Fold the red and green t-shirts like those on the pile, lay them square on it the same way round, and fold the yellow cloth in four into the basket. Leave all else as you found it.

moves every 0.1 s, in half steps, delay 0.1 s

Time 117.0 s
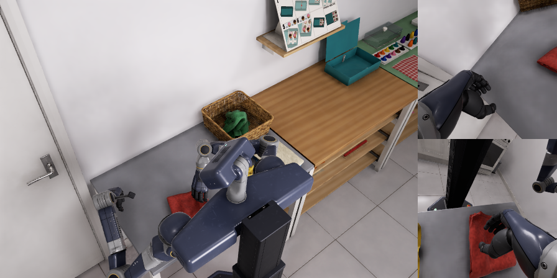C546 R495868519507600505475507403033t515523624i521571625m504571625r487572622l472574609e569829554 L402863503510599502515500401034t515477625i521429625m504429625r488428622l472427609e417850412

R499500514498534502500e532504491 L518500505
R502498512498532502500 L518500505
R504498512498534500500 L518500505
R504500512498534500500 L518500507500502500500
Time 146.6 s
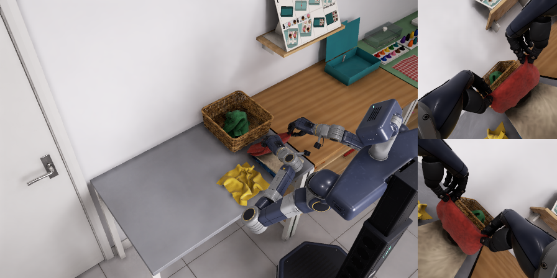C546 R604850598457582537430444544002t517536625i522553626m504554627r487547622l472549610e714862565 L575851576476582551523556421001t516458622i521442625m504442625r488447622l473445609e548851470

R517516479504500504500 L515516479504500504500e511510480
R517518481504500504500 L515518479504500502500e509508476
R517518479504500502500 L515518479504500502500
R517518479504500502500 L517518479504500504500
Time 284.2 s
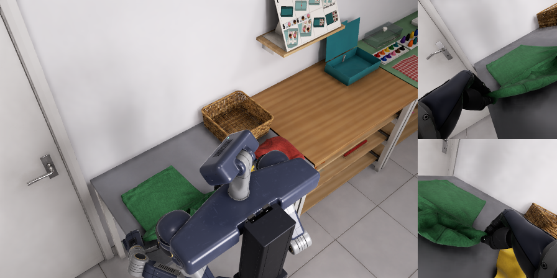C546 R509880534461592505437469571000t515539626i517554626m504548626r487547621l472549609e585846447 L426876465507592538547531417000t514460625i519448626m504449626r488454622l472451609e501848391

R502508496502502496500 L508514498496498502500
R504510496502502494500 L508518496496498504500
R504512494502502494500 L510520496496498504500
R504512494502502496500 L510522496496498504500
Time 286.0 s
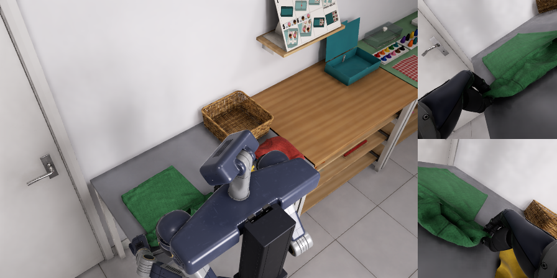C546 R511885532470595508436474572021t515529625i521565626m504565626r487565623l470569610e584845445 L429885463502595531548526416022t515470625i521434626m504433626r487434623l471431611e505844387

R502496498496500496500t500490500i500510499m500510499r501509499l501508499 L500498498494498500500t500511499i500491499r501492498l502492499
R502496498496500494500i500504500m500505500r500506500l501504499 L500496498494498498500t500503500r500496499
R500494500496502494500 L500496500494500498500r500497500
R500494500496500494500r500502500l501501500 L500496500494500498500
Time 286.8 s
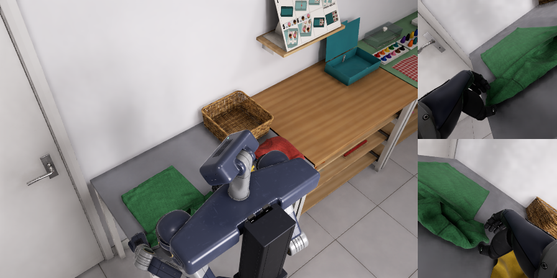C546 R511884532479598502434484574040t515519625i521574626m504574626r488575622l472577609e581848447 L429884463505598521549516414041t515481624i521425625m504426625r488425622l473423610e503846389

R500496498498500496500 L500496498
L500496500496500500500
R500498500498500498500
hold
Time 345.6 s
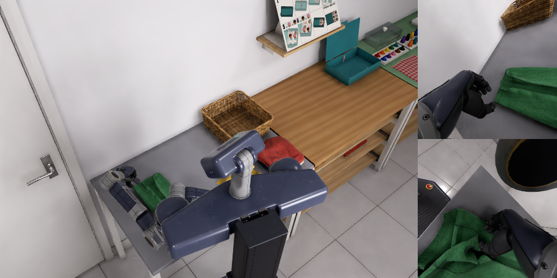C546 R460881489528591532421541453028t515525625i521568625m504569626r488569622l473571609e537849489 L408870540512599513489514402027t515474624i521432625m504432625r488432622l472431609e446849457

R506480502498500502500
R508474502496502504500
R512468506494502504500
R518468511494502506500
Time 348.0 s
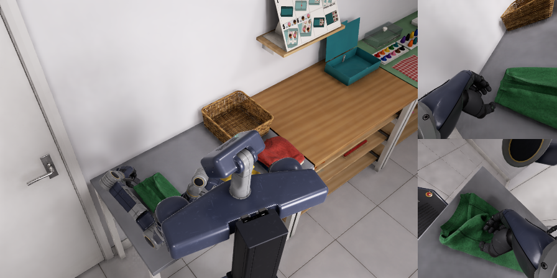C546 R474881500514598517417521449028t515525625i521568625m504569626r488569622l473571609e553855485 L408870540512599513489514402027t515474624i521432625m504432625r488432622l472431609e446849457

R471502479
R471502479
R473502479
R479500483
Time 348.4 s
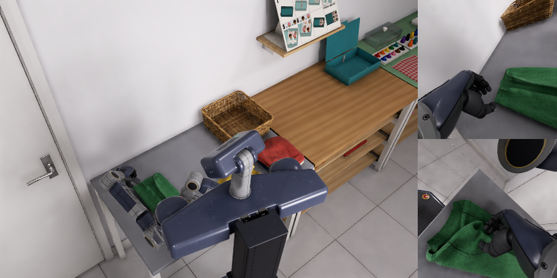C546 R466882495514598517417521449028t515525625i521568625m504569626r488569622l473571609e548854487 L408870540512599513489514402027t515474624i521432625m504432625r488432622l472431609e446849457

R486500487
R490500492
hold
hold
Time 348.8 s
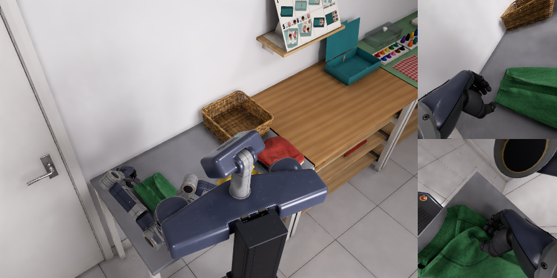C546 R463882493514598517417521449028t515525625i521568625m504569626r488569622l473571609e547853487 L408870540512599513489514402027t515474624i521432625m504432625r488432622l472431609e446849457

hold
R502490500498502502500t500501500i500499500m500499500r500499500l500499500 L502498498500498500500
R502478504496504504500 L502498498498496500500
R502458510492510508500 L502498498496492500500
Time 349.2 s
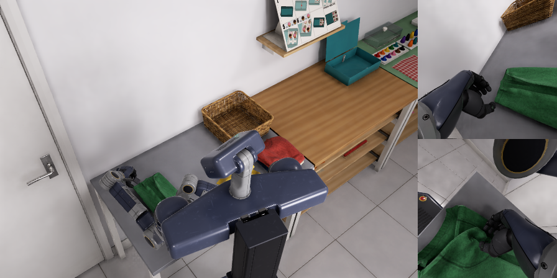C546 R463881493513598516416519449027t515526625i521568625m504568626r488568622l473571609e547853488 L408870540512599512490514401027t515474624i521432625m504432625r488432622l472431609e446849457

R499446514490514510500 L504498500496490500500
R497452522488520510500 L504498498496488502500
R497466534488526510500 L504498496496486502500
R498478546490528508500 L504498496496486500500
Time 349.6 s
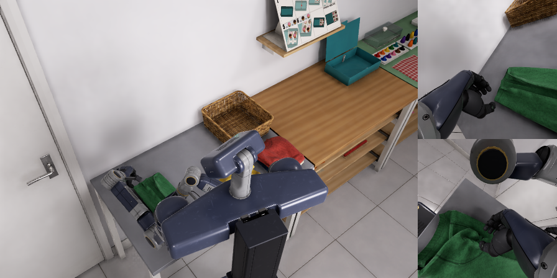C546 R462871497508599506409510459026t515526625i521567625m504568626r488568622l473570609e546853489 L408870540510599510498510401027t515474624i521432625m504432625r488432622l472431609e448850456

R500486554492530506500 L506500498496488500500
R500490562492532506500 L506500498496490500500
R501492566492532504500 L506500496496490500500
R501494568494530504500 L506498496498490500500
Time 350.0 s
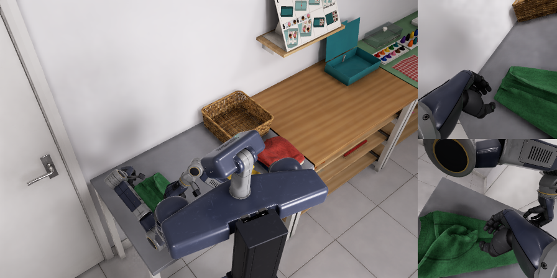C546 R462868510504600498402503481026t515526625i521567625m504568626r488568622l473570609e546852491 L409870539510599508507507400027t515474624i521432625m504432625r488432622l472431609e449851455

R497494570496530504500 L506498496498490500500
R491494570496532504500 L506498496498488500500
R487496570496532504500 L506500496498488500500
R481500569498532504500 L506500496498488500500
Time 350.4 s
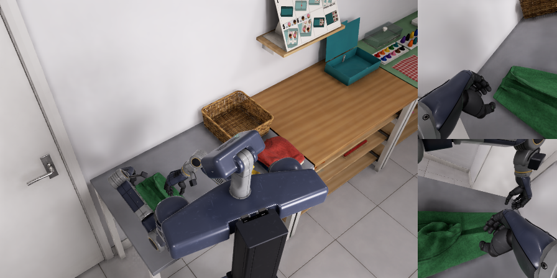C546 R460867525500600493400501504026t515526625i521567625m504568626r488568622l473570609e544850494 L409870539510599507515506401027t515474624i521432625m504432625r488432622l472431609e451852454

R477502569500532504500 L506500496498488500500
R471502571500532504500 L506500496498488500500
R467504573500532504500 L504500496498488500500
R465508573500532504500 L504500496500488500500
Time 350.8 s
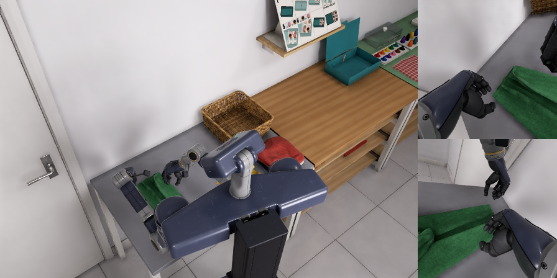C546 R454868541496600492404498528026t515526625i521567625m504568626r488568622l473570609e539846499 L410870538509599507524504403027t515474624i521432625m504432625r488432622l472431609e453852453

R463510571500530504500 L506500496500490500500
R463508565500526502500 L506500496500490500500
R468506553502522502500 L504500496498492500500
R479506537502516502500 L504500498498494500500
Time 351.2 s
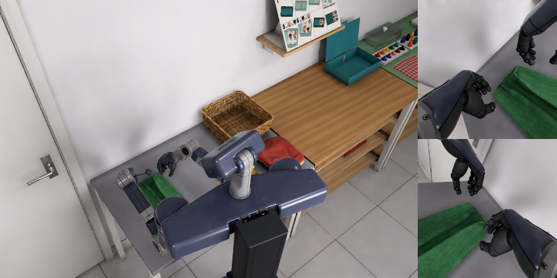C546 R445870556493599492412498548026t515526625i521567625m504568626r488568622l473570609e532839505 L411871537509599507532504405027t515474624i521432625m504432625r488432622l472431609e455853452

R489504522502510502500
R496500508 L504498498
hold
R502498498500500500500
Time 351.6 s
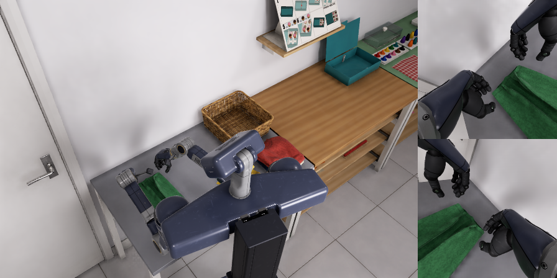C546 R443871561491599493416496553026t515526625i521567625m504568626r488568622l473570609e531838506 L411871537509599506534503406027t515474624i521432625m504432625r488432622l472431609e455853452

R502498498
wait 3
R504498500 L504498500
R508498502 L506498504 B500500502
R514498505500502500500 L512498508500502502500 B500500506
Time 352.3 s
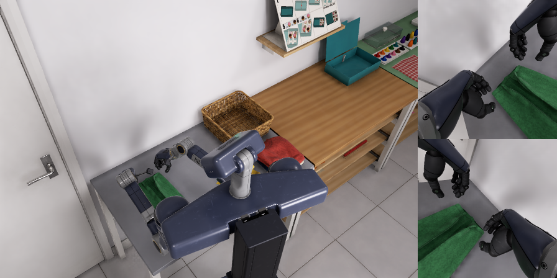C546 R443871561492599493415497553026t515526625i521567625m504568626r488568622l473570609e531838506 L411871538509599506534503406027t515474624i521432625m504432625r488432622l472431609e455853452

R518498509500504500500 L516498513502504502500 B500500509
R524500513500506500500 L519498517502504500500 B500500511
R529500515500506500500 L523498521500506500500 B500500513
R533498515500506500500 L527498523500506500500 B500500516
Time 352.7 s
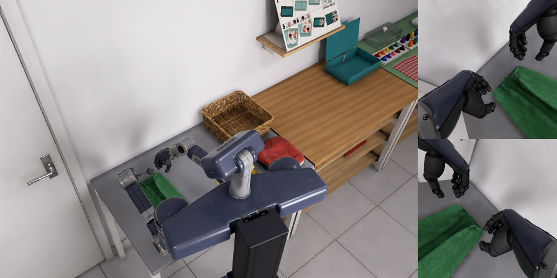C546 R443871561492599493416497554026t515526625i521567625m504568626r488568622l473570609e530839506 L411871538509599507534504406027t515474624i521432625m504432625r488432622l472431609e454853451

R535498519500508500500 L529498527500508500500 B500500518
R539500522500508500500 L531498529500508500500 B500500520
R541498522500508500500 L535498531500508500500 B500500521
R541498522500508500500 L537498533500508500500 B500500522
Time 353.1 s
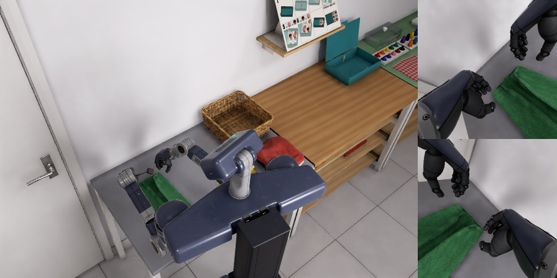C546 R443871561491599493416497554026t515526625i521567625m504568626r488568622l473570609e530842506 L412871538509599507534503406027t515474624i521432625m504432625r488432622l472431609e453852450

R543500524500508500500 L537498535500510500500 B500500522
R543498526500510500500 L537500535500510500500 B500500523
R543498524500510500500 L537498533502508500500 B500500523
R543498522500508500500 L535498533502508500500 B500500522
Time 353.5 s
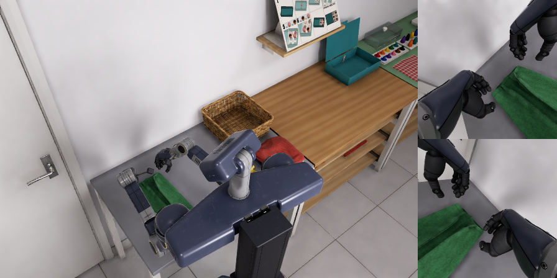C546 R443871561491599493416496554026t515526625i521567625m504568626r488568622l473570609e529844506 L412871538509599506534503406027t515474624i521432625m504432625r488432622l472431609e451850448

R543500522500508500500 L533498531500508500500 B500500521
R539500522500508500500 L533498529500508500500 B500500520
R535498519500508500500 L531498527500508500500 B500500518
R531498517500506500500 L527498525500508500500 B500500516
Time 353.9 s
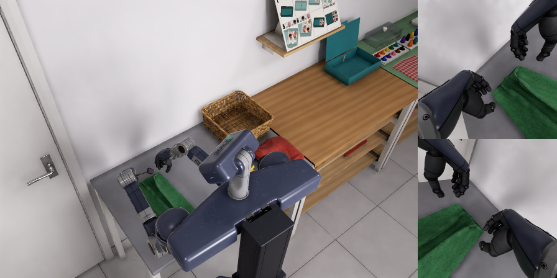C546 R443871561491599493416496554026t515526625i521567625m504568626r488568622l473570609e528846506 L412871538509599507534503406027t515474624i521432625m504432625r488432622l472431609e450849447

R527498515500506500500 L523498521502506500500 B500500515
R524498511 L519498517502504500500 B500500513
R520498509500504500500 L516498513500504500500 B500500509
R514500507 L510498508 B500500506
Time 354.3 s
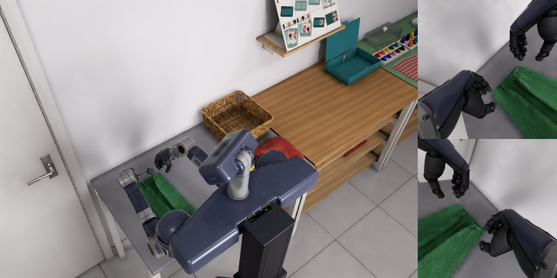C546 R443871561491599493415496553026t515526625i521567625m504568626r488568622l473570609e527847505 L412871538509599507534504406027t515474624i521432625m504432625r488432622l472431609e450848446

R508500504 L508500504 B500500504
hold
hold
hold
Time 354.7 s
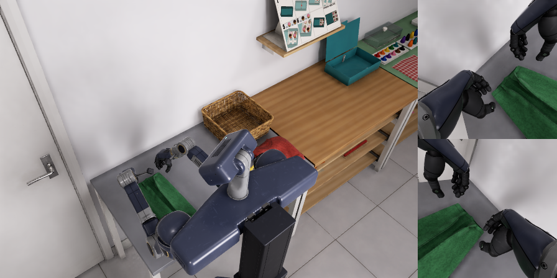C546 R443871561491599492416496553026t515526625i521567625m504568626r488568622l473570609e527847506 L412871538509599507534503406027t515474624i521432625m504432625r488432622l472431609e450848446

R500502500 L502502500
R496506500 L500506504
R490514502 L500514508500502500500
R484520503 L500520512
R480526505 L497526514500504500500
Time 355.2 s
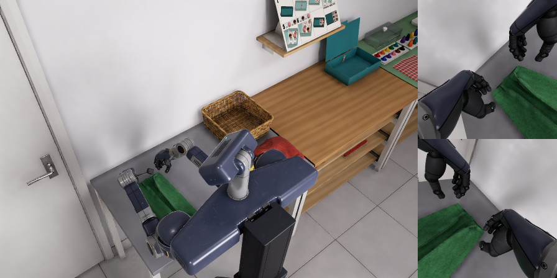C546 R442873562491599492415497553026t515526625i521567625m504568626r488568622l473570609e526847506 L411873539509599506533503406027t515474624i521432625m504432625r488432622l472431609e450847446

R480530505 L497528516
R480528505 L497526516502502502500
R484522505502500500500 L499524514502504502500
R490514504 L500516508
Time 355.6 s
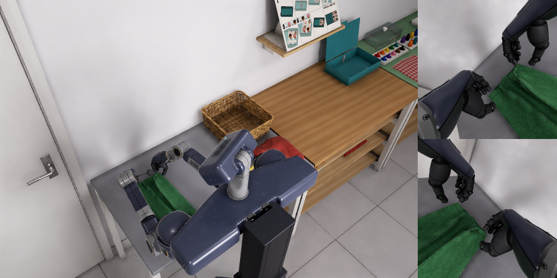C546 R437880563491599492415497553026t515526625i521567625m504568626r488568622l473570609e524845507 L411880543509599507531503405027t515474624i521432625m504432625r488432622l472431609e449846448

R494508500 L500508504
hold
R500500498
L502500498
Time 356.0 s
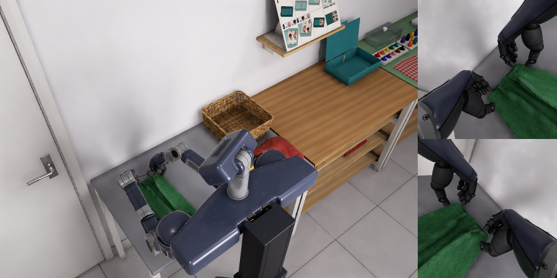C546 R435882563491599493415496553026t515526625i521567625m504568626r488568622l473570609e523845507 L410881544509599507530504405027t515474624i521432625m504432625r488432622l472431609e449846448

hold
hold
L500498498
L498498498
R500498498 L498498496
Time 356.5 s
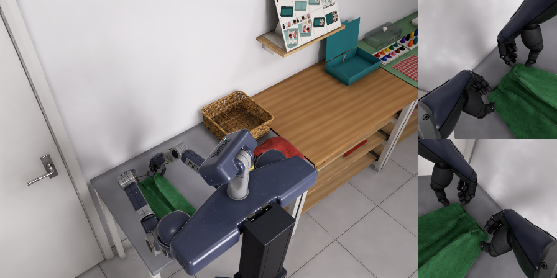C546 R435882563491599493415496553026t515526625i521567625m504568626r488568622l473570609e523845507 L410882544509599507530504405027t515474624i521432625m504432625r488432622l472431609e449846448

hold
L500498498
hold
R502498498
R502500498 L502500498
R502504498 L502504498
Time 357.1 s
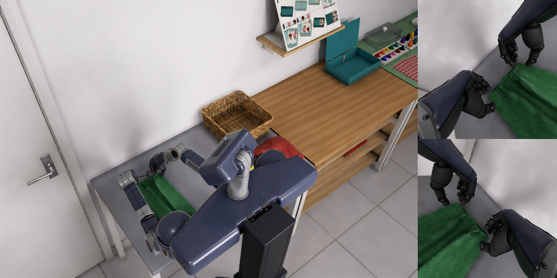C546 R435882563491599493415496553026t515526625i521567625m504568626r488568622l473570609e523845507 L410882544509599507530504405027t515474624i521432625m504432625r488432622l472431609e449846448

R502508498 L502508498
R502512498500502500500 L502514500
R502516500 L504516500
R502518500 L504516500
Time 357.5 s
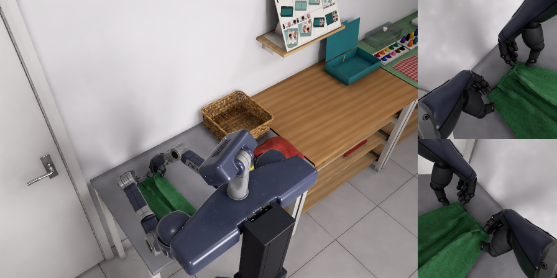C546 R435884563491599493416496554026t515526625i521567625m504568626r488568622l473570609e523845507 L410884544509599507530504405027t515474624i521432625m504432625r488432622l472431609e449846448

R502514498 L502516498
R502510498 L502512498
R502508498 L502506498
hold
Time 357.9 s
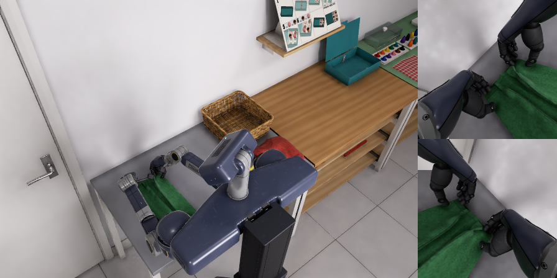C546 R435887563491599493416497554026t515526624i521567625m504568626r488568622l473570609e524845507 L410887544509599507530504405027t515474624i521432625m504432625r488432622l472431609e449847448

hold
Lt500499500
hold
hold
hold
L502500500
hold
hold
Rt499500500 Lt499501501
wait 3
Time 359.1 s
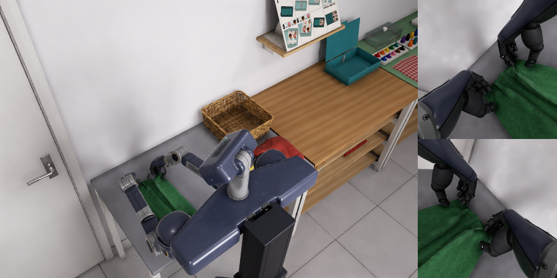C546 R435888563491599493416497554026t515526624i521567625m504568626r488568622l473570609e524845507 L410888544509599507530504405027t515474625i521432625m504432625r488432622l472431609e449847448

hold
R502500498 L502502498t500500499
R502502498 L502504498
R500504498t500499500 L502504498
R500504498 L502504498
R502504498
